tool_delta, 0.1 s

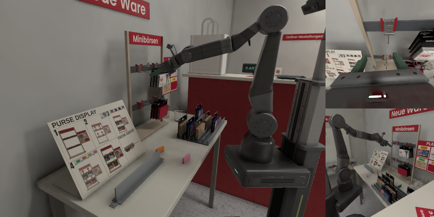R -42 116 1066, -81 50 31, 36 0 93, 76. Base. Camera 524, 0 29 96, 100 -1 0

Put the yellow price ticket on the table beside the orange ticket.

R485501508 B500500500
